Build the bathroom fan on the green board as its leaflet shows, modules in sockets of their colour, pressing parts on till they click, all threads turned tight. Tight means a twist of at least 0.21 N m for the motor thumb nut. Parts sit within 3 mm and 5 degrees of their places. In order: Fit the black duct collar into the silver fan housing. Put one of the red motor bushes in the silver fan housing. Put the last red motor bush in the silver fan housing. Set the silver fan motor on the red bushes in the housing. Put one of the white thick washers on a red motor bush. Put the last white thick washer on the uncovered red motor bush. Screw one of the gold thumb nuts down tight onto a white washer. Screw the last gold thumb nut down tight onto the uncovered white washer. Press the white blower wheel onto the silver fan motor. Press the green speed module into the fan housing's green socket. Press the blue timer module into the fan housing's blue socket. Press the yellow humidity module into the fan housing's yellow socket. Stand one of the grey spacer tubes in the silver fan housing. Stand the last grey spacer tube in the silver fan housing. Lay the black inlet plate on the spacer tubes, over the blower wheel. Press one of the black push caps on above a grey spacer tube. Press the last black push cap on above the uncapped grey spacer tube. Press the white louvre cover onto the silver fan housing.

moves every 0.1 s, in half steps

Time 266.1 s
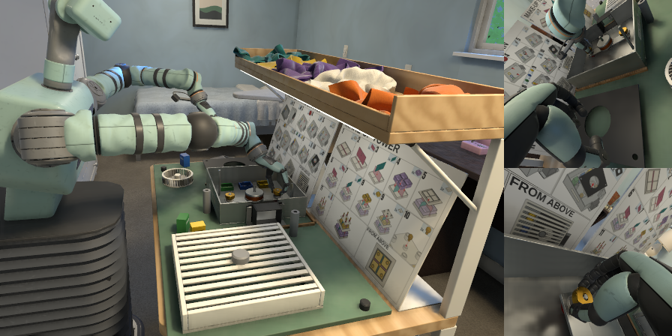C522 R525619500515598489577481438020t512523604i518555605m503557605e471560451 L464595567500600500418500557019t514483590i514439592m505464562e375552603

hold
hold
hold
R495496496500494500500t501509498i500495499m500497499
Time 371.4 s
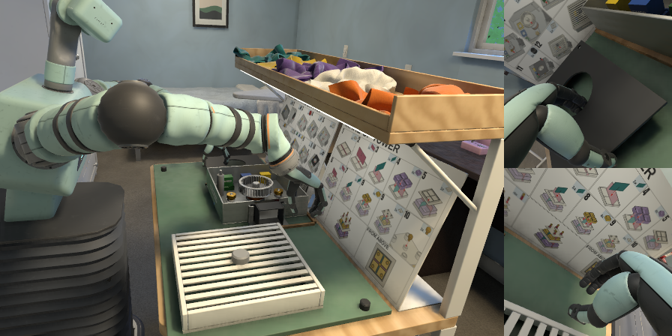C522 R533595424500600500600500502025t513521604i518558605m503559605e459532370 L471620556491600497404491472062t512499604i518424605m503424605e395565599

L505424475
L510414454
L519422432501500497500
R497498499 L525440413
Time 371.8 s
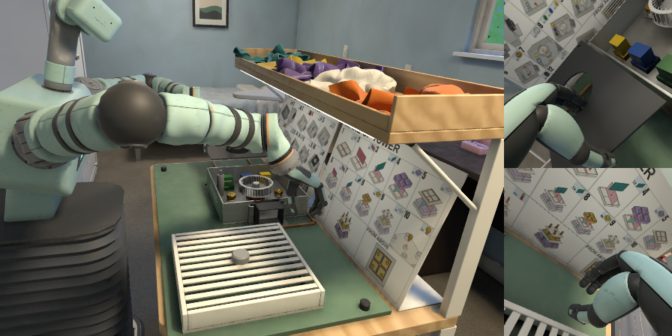C522 R533595424500600500600500502025t513521604i518558605m503559605e459531370 L474604544492600498404492472062t512499604i518424605m503424605e403559597

L527460400501502497500
L527474396
L526484394501502497500
L526492394
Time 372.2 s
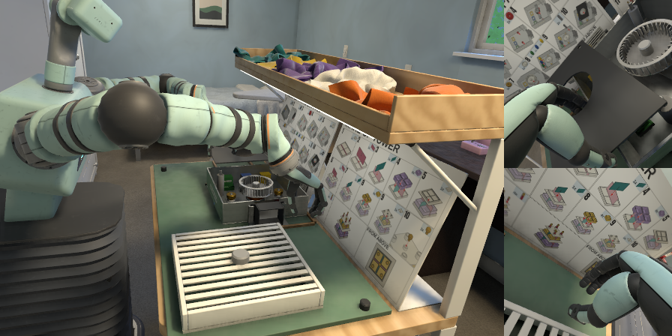C522 R533595424500600500600500502025t513521604i518558605m503559605e459532370 L480600522493600499404493473062t512499604i518424605m503424605e422557584

L528496393
L529496395500500496500
L526496399
L524498404500502496500
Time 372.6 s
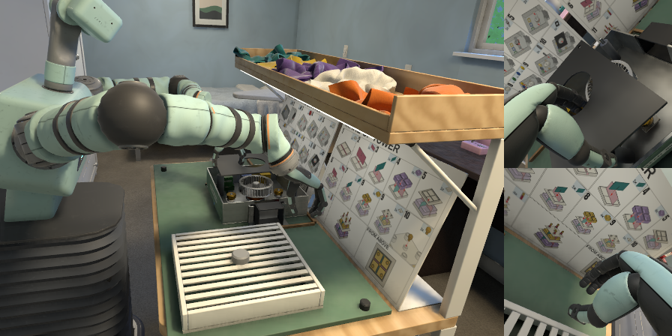C522 R533595423500600500600500502025t513521604i518558605m503559605e459531370 L487600499494600499404494473062t512499604i518424605m503424605e438555565

L519504425e536516431
L510510450
L503508476
hold
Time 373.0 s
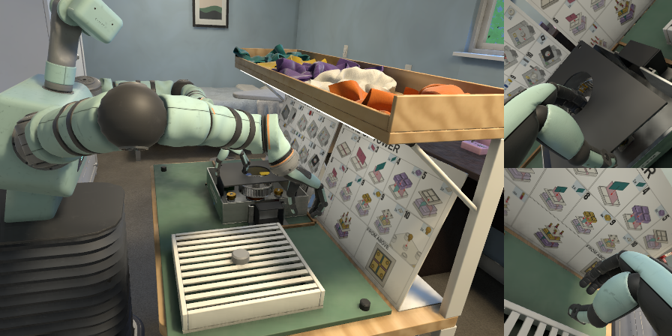C522 R533595423500600500600500502025t513521604i518558605m503559605e459532370 L489602489495600499404495474062t512499604i518424605m504424605e443557554

hold
hold
hold
hold
L499496503
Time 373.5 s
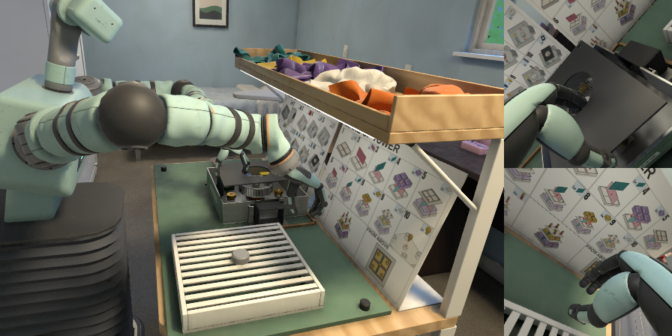C522 R533595423500600500600500502025t513521604i518558605m503559605e459532370 L489602489495600499404495474062t512499604i518424605m504424605e443557554

hold
L497494504
hold
hold
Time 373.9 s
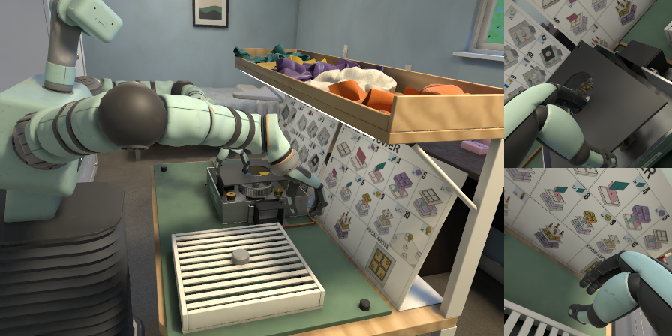C522 R533595423500600500600500502025t513521604i518558605m503559605e459532370 L489602489495600499404495474062t512499604i518424605m504424605e443557555

hold
L498504501501498497500
L498510501503498496500
L496508502
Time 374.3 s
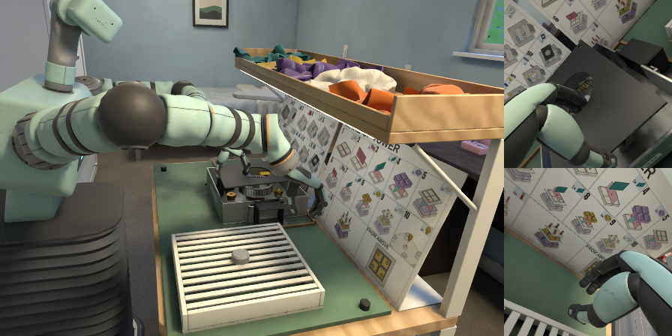C522 R533595423500600500600500502025t513521604i518558605m503559605e459532370 L490604489496600500404496473062t512499604i518424605m504424605e443558554

L496504502
L498502501499500498500
L497502499
L496502500
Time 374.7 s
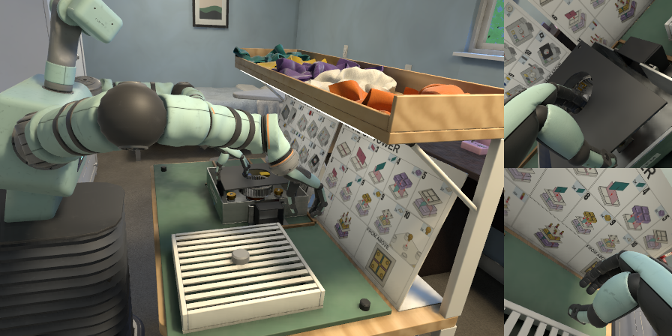C522 R533595423500600500600500502025t513521604i518558605m503559605e459532370 L490605489497600500404497473062t512499604i518424605m504424605e443559554

L496502502
L498500501
L498500501
hold
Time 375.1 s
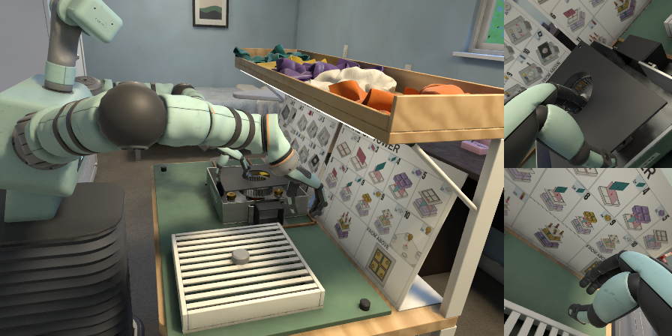C522 R533595423500600500600500502025t513521604i518558605m503559605e459532370 L490606489497600500404497473062t512499604i518424605m504424605e443560554

hold
hold
L496498502500500500500t502490501i499507501
L496500502499500503500
L498500501
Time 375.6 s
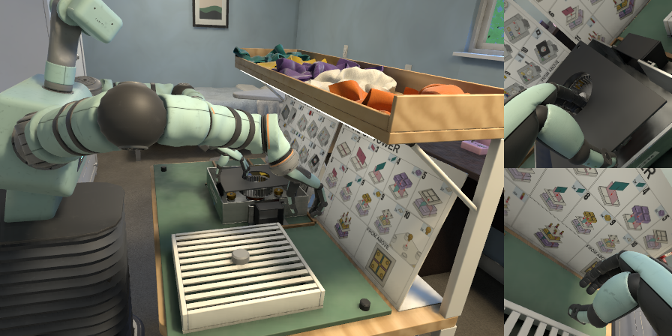C522 R533595423500600500600500502025t513521604i518558605m503559605e459532370 L490607489495600499404495473062t513499605i518423606m503424605e443560554

L498500501499498503500
hold
L498496501500498500500t500490500
hold
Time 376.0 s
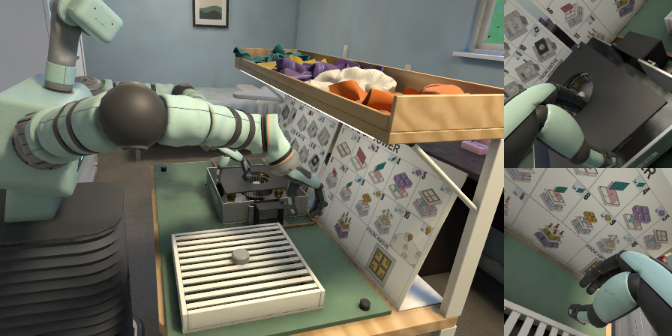C522 R533595423500600500600500502025t513521604i518558605m503559605e459532370 L490607489494600499404494472062t513499605i518423606m503424605e443560554

L498496501499498498500
L499496503
L497496504500496500500
hold
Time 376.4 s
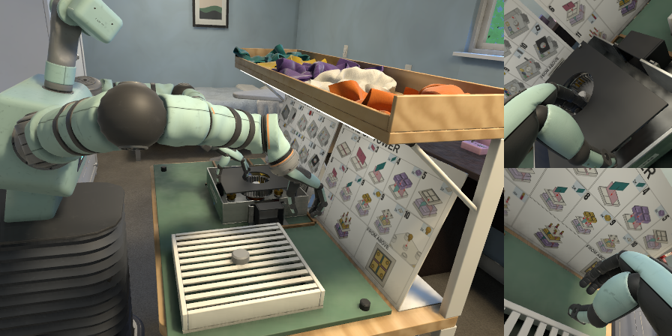C522 R533595423500600500600500502025t513521604i518558605m503559605e459532370 L490607490494600499405493470062t512499604i518423606m504424605e443560554

L498496501
hold
hold
L499498503t501492501i500505500m500502500
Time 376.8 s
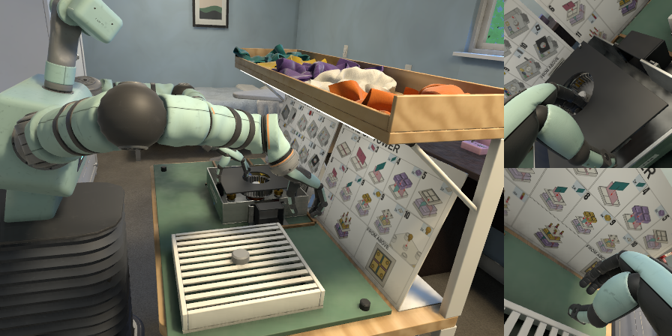C522 R533595423500600500600500502025t513521604i518558605m503559605e459532370 L490607489494600499405493470062t512499604i518423606m504424605e444560554

Lt500497500i500502500m500501500
L496498502t500501500i500499500m500499500
Li500498500m500498500
L498494501t500501500i500498500m500498500
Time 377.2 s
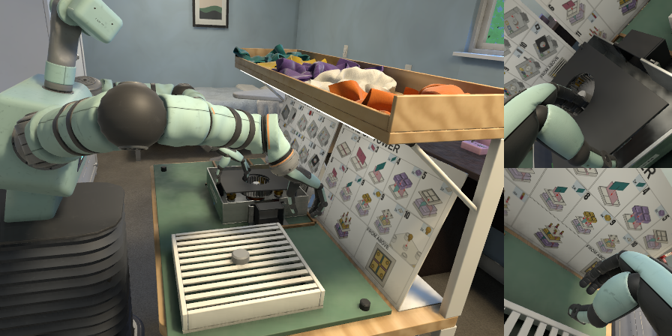C522 R533595423500600500600500502025t513521604i518558605m503559605e459532370 L490608490494600499405494470067t512501604i518422606m504422605e444560554

L498490501t500502500i500497500m500498500
L496486500m500498500
L493478504500502500500i499500500
L480466517500514500500t501500500i499500500m500498500
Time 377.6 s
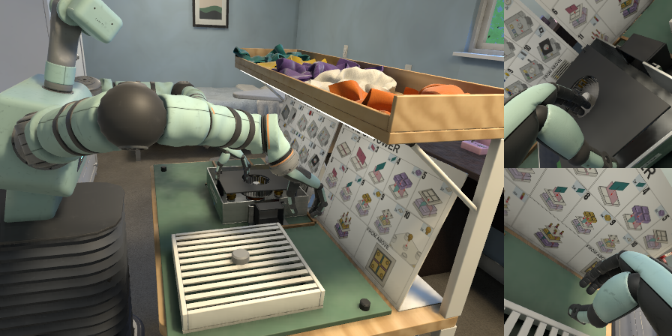C522 R533595423500600500600500502025t513521604i518558605m503559605e459532370 L489604490494600499404494472070t512503604i518420606m504420605e443558554

L466456531499526498500
R496494502500500500500 L457456538499532498500i500499500
L455464539502532499500
L472478524502520499500
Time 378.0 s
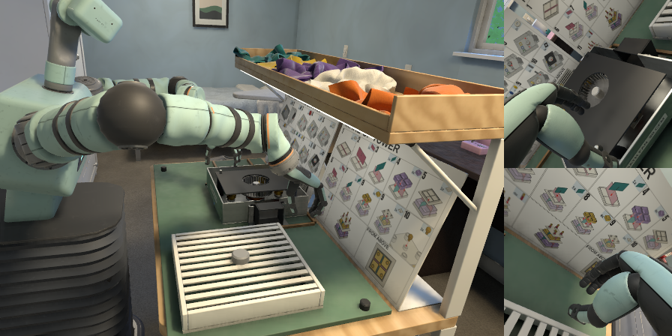C522 R533595424500600500600500502025t513521604i518558605m503559605e459532370 L481596498496600500400496494071t512502604i517419606m503419605e437556567

hold
L498498501
R498498501 L498498501
L494496505500502500500t500496500i500502500m500503500
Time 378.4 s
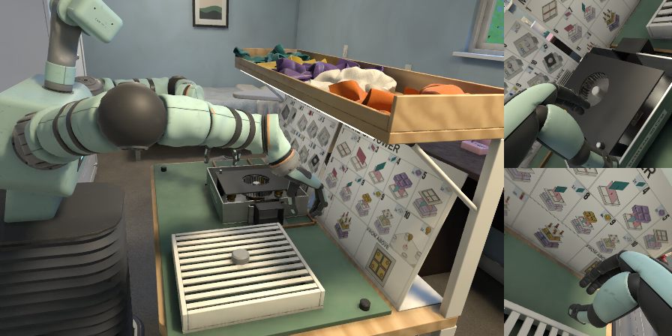C522 R533595423500600500600500502025t513521604i518558605m503559605e459532370 L481596498495600501400495495071t512502604i517419606m503419605e436556568

L476496519500516500500t500491500i500508500m500508500
L458498536500532500500t500487500i500511500m500512500
L439500556499548498500t500487500i500511500m500512500
L424502571499560498500t500488500i500511500m500512500e401544592
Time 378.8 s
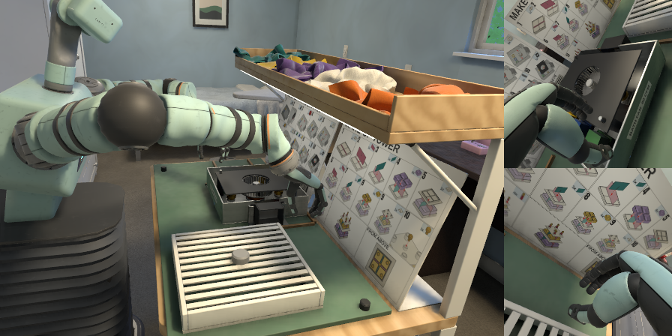C522 R533595424500600500600500502025t513521604i518558605m503559605e459532370 L471597508497600501403496523045t513489604i517431606m504432606e427560580

L418502576500564500500t500499500i501500500m500501500e384538589
L415500576500566500500t500495499i500503499m500502499
L415502576498566501500t500498500i500505500m500504500
L416502577498566501500t500497500i500505500
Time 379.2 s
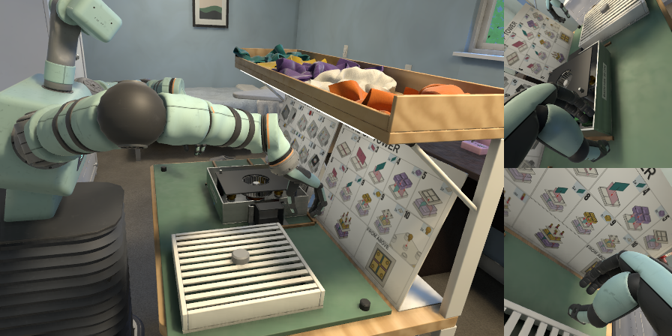C522 R533595424500600500600500502025t513521604i518558605m503559605e459532370 L453597525499600502425497567035t513484604i517437605m504437605e400564598

L418502576498566501500t500500501i500501500m500500501
L417504575498566501500t500494499i500503499m500501499
L417510575498566501500t501500500i500501500m500501500e395464507
L420518575498566501500t500496499i500504499m500504499
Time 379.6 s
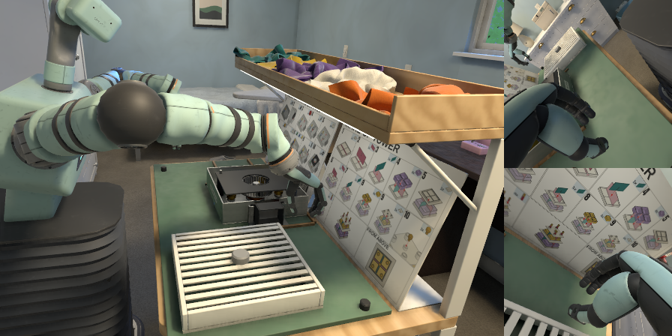C522 R533595424500600500600500502025t513521604i518558605m503559605e460532370 L436599541501600501466499594030t513481604i518439605m503438605e372556603

L427538567498560501500t500501500i500500501m500501500
L436556556499552503500
L456560536499532503500
L478552518501514502500
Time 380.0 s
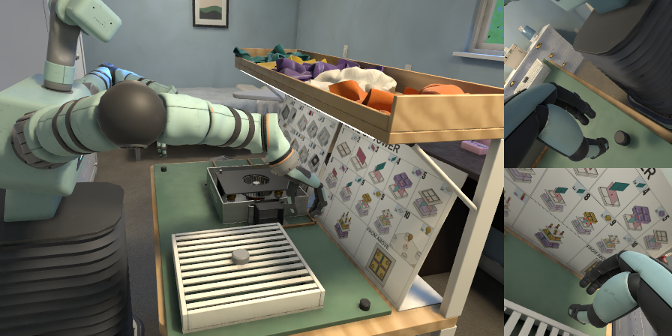C522 R533595424500600500600500502025t513521604i518558605m503559605e460532370 L425611551501600499497501600030t513482604i518439606m503439605e362552603

L490530507
L496508502501502502500
L497498499
hold
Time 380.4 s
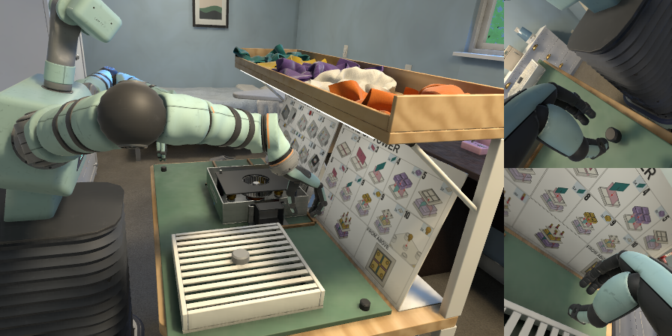C522 R533595424500600500600500502025t513521604i518558605m503559605e460532370 L425614552500600500498500600030t513482604i518439606m503439605e362556603

hold
hold
hold
L496498497
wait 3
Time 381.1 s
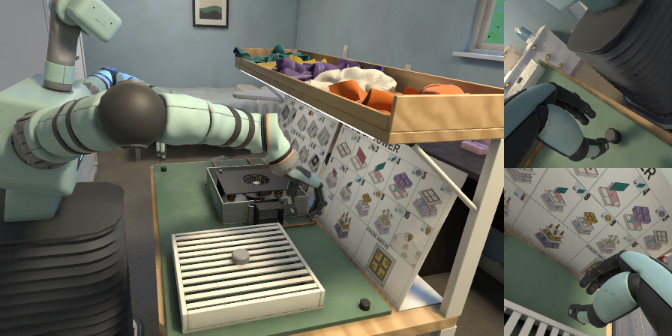C522 R533595424500600500600500502025t513521604i518558605m503559605e460532370 L425614552500600500498500600030t513482604i518439606m503439605e362556603

L496518500
L496540500
L498544501
L498538501
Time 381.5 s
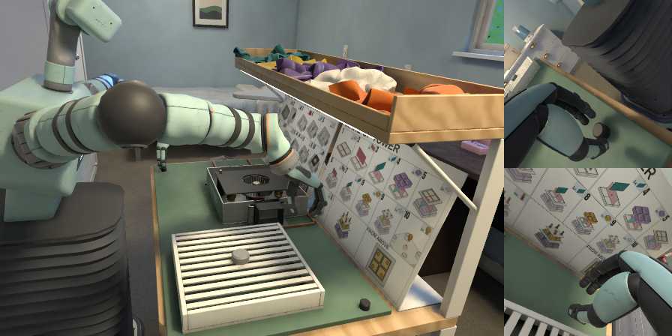C522 R533595424500600500600500502025t513521604i518558605m503559605e460532370 L425623552500600500499500600030t513482604i518439606m503439605e362562603

L497522499
hold
hold
hold
Lt500496500i500508499m500505500
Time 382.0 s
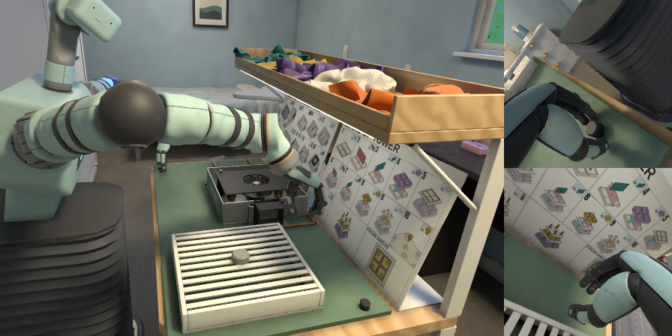C522 R533595424500600500600500502025t513521604i518558605m503559605e460532370 L425625552500600500498500600030t513482604i518439606m503439605e362564603

Lt500490500i500513499m500511500
Lt500490500i500507499m500511500
Lt500492500i500505500m500505500
Lt500502500i500501500m500500499
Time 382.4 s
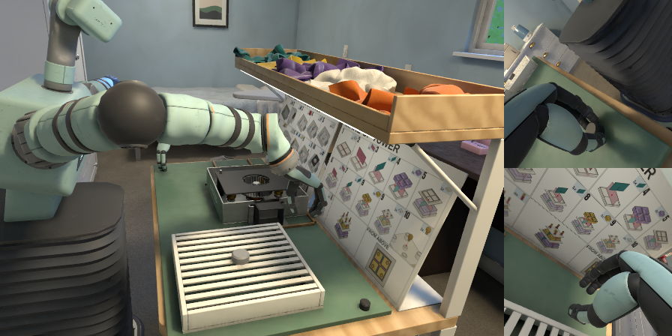C522 R533595424500600500600500502025t513521604i518558605m503559605e460532370 L425625552500600500498500600014t513474605i518448605m503448606e362564603

Lt500496498i500505498m500502498
Lt501489496i500509497m500505498
Lt502484494i500510496m500505498
Lt501490497i499505498m500503499
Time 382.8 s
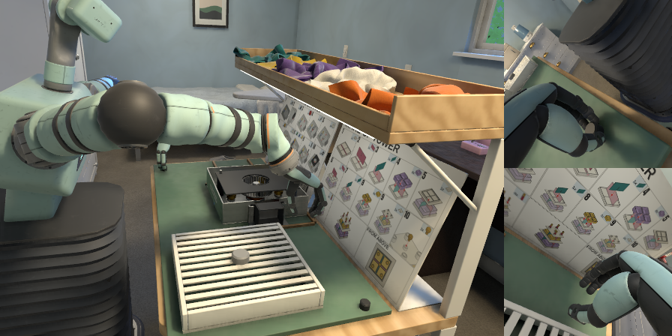C522 R533595424500600500600500502025t513521604i518558605m503559605e460532370 L425625552500600500498500600011t513473603i518451604m503448605e362564603

Li499506498m500504499
hold
hold
L499470498
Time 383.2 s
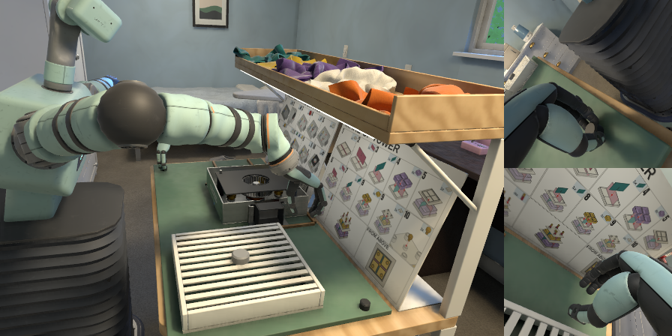C522 R533595424500600500600500502025t513521604i518558605m503559605e460532370 L425624552500600500498500600011t513474604i518450605m503449605e362564603

L503442494500496500500
L519422481500490500500t500490497
L537414467500486500500t501488496i500508497m501505498
L554424452500478500500t501486496i500509497m501506498
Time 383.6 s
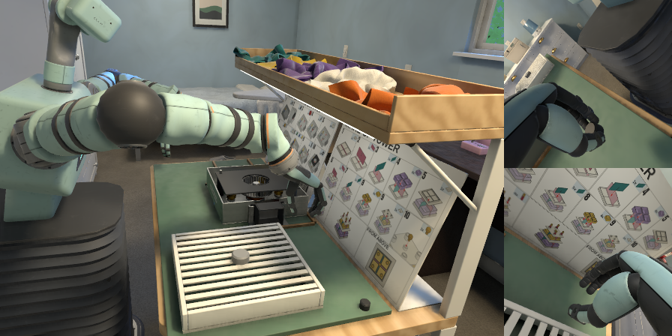C522 R533595424500600500600500502025t513521604i518558605m503559605e460532370 L431607546500600501490499599011t513473604i518451605m503449605e366558603

L570442439499470498500i499510497
L579462432499468498500t501485495
L585476429497466499500m500507497
L586484426499464498500
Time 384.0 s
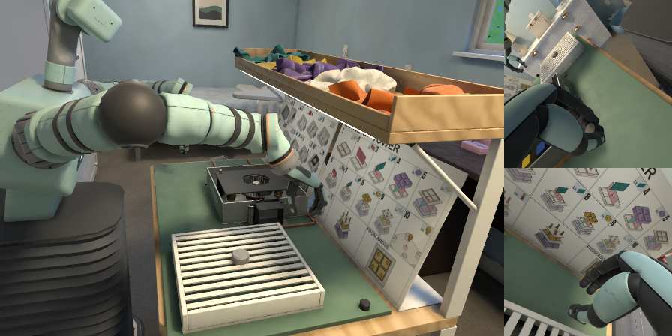C522 R533595424500600500600500502025t513521604i518558605m503559605e460532370 L448600532499600500466499594011t513473604i517451605m503449605e386566602

L585492424499464498500
L585496424499464498500
L586496426498464496500
L584496427500464496500
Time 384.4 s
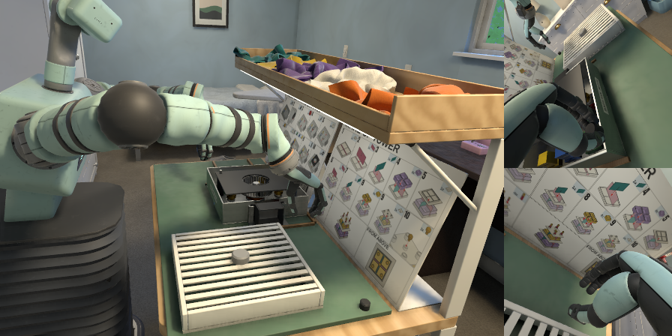C522 R533595424500600500600500502025t513521604i518558605m503559605e459532370 L467600515499600500442499581011t513473604i517451605m503449605e409570593

L579498430501466497500
L563502443498474496500
L545506461498482496500
L521504480501490497500
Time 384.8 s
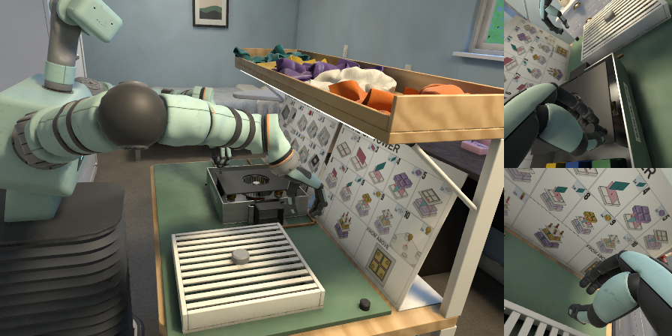C522 R533595423500600500600500502025t513521604i518558605m503559605e459532370 L480601504499600500429499570011t513473604i517451605m503449605e423570582

L503500494501496497500
Lt500488496i500508497m501506498
L498498501t500490497i500506497m501505498
hold
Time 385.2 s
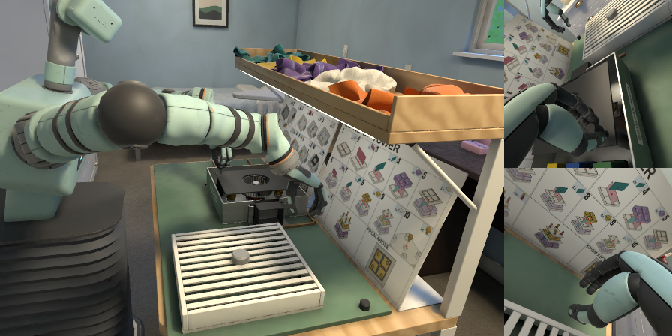C522 R533595424500600500600500502025t513521604i518558605m503559605e459532370 L480601504500600500428500570011t513474604i518451605m504449605e424570581

L498498496i500506498
L497500495
L498504496
L497506499
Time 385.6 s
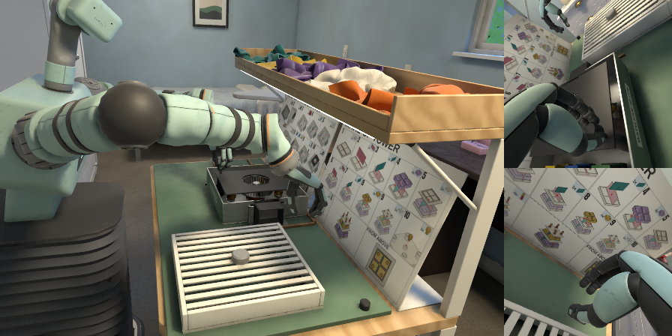C522 R533595424500600500600500502025t513521604i518558605m503559605e459532370 L480602503500600500428500570011t513474604i518451605m504449605e425571581

L496508502
L496508502
L498508501
L498510501
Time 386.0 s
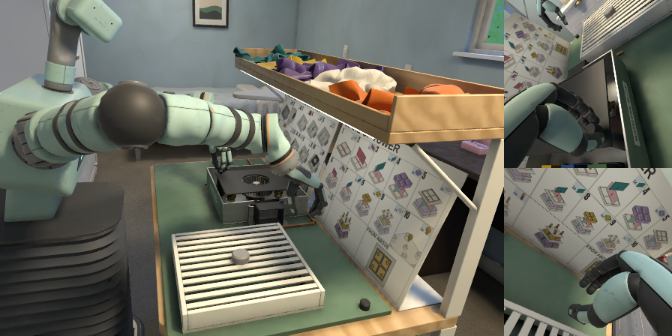C522 R533595424500600500600500502025t513521604i518558605m503559605e459532370 L480604503500600500428500570011t512474604i518451605m504449605e424572581

L497508499
L497508499
L496508502
L498510501t501487496i499506498
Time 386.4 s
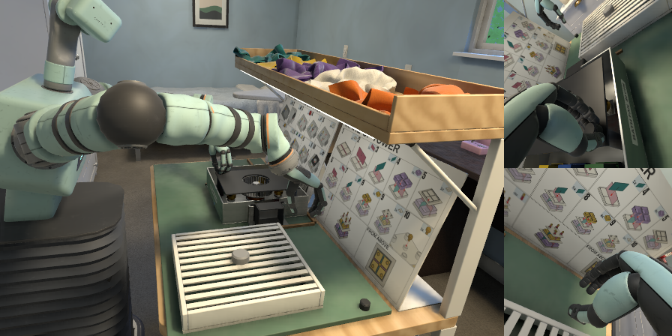C522 R533595424500600500600500502025t513521604i518558605m503559605e459532370 L480606503501600500428500570011t512474604i518452605m504449605e424574581

L498510501t502486496i499508498m500506498
Lt502484495i499508497
hold
hold
R518498477500494500500t500497500i500503500m500502500 L498502501t501492498i500504499m500503499
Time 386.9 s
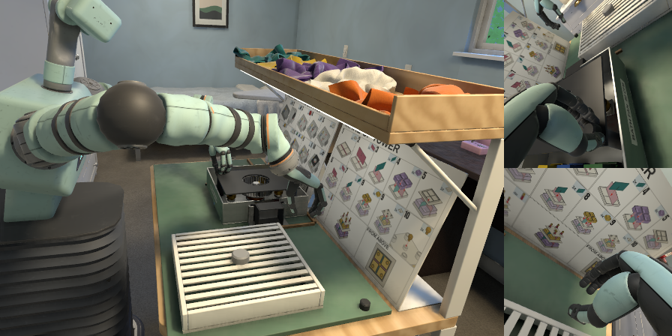C522 R533595423500600500600500502025t513521604i518558605m503559605e460532370 L480606503501600500428500570011t512474604i518452605m504449605e424574581

R538502451500490500500 L498500501t501500500i500500501m500501500
R554504427500486500500m500502500 L498498501t500501500i500499500m500499500
R567506411500482500500 L498492501t500501500i500499500m500498500
R573510406500480500500 L496480502t500502500i500498500m500498500
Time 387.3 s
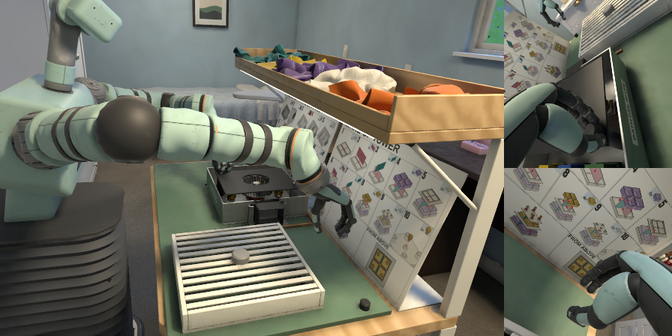C522 R546597406498600500599502514030t513518604i518561605m503561605e459536368 L480605503500600500428500570015t512476604i518450605m504447605e424574581

R571518407501480497500 L496466505500498500500t500502500i500497500m500497500
R564540415501482497500 L497462524500490500500t500505500i500491500m500495500
R553560429499486498500 L497466551500478500500t500503500e475482526
R532566457499492498500 L500474586500464500500i500495500
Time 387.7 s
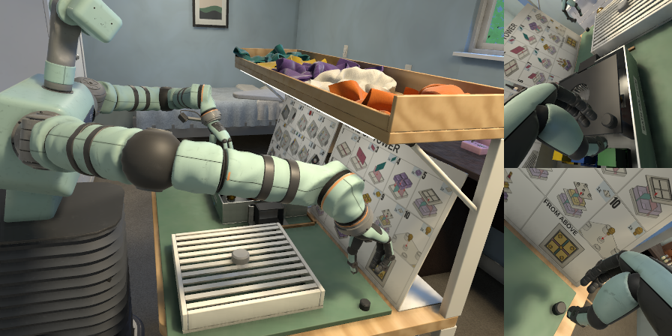C522 R560608388499600500596501526031t513518604i518561605m503561605e465548372 L480598511500600500420500560025t512480604i518442605m504442605e422569584

R511558483499496498500 L497486612500454500500
R501532497 L495488624500450500500
R496508502 L495488624500448500500
L497490621500448500500
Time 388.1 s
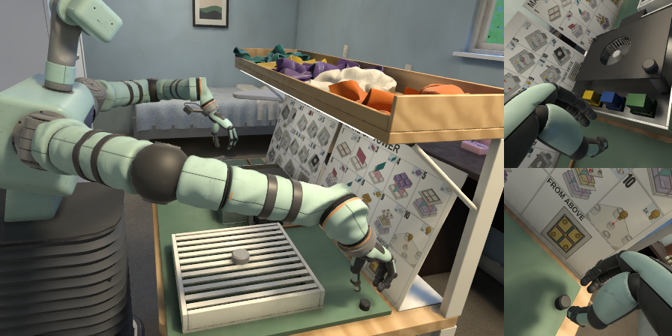C522 R561614387499600500596501527031t513518604i518561605m503561605e467554373 L480596534500600500405500531026t512480604i518442605m504442605e407563595

L498492618500450500500
L499492598500460500500
L498492571503470501500
L499494537503484501500
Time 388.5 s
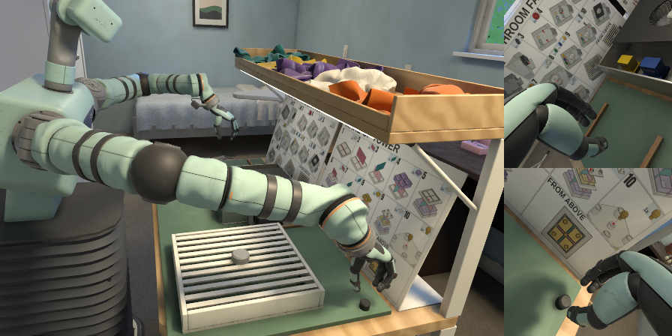C522 R561614387499600500596501527031t513518604i518561605m503561605e467554373 L480595556500600500400500499026t512480604i518442605m504442605e396558599

hold
L498498501
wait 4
R496494502
hold
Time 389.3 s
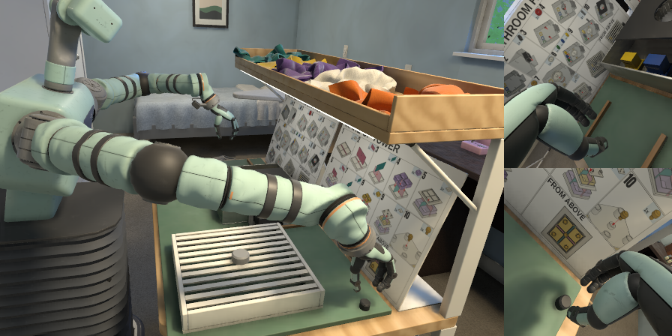C522 R561614387499600500596501527031t513518604i518561605m503561605e467554373 L481595557500600500400500499026t512480604i518442605m504442605e396558599

hold
hold
R496520502
R496542502e510522515
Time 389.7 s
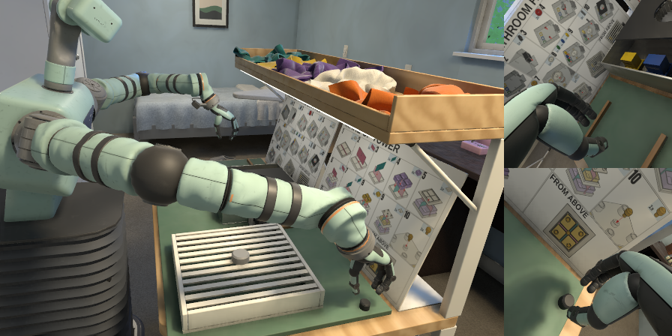C522 R561618388499600500596501527031t513518604i518561605m503561605e468555374 L480595557500600500400500499026t512480604i518442605m504442605e396558599

R498546501
R498536501
R496520502
hold
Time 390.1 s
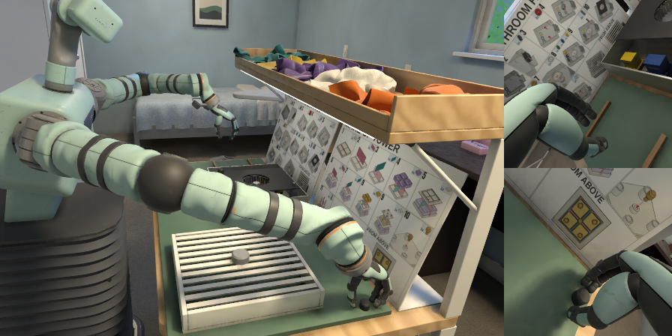C522 R561625388499600500596501527031t513518604i518561605m503561605e469559375 L481595557500600500400500499026t512480604i518442605m504442605e396558600

hold
R496496500
Rt500502500i500498500m500497500
Rt500508500i500492500m500491500
Rt500511500i500489500m500488500
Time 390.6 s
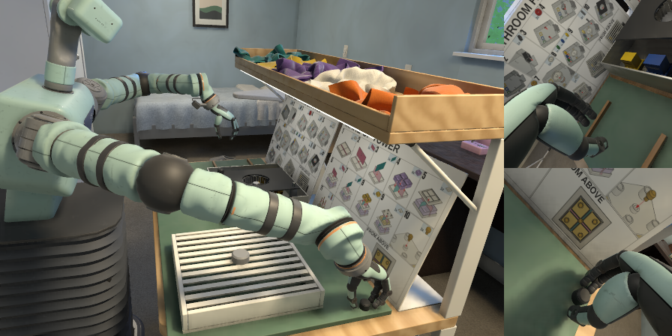C522 R561625388499600500596501527025t513520604i518559605m503558606e469559375 L481595557500600500400500499026t512480604i518442605m504442605e396558600

Rt500504500i500495500m500499499
Rt500505499i500497499m500498499
Rt501510497i499495498m500497498
Rt501511497i499494498
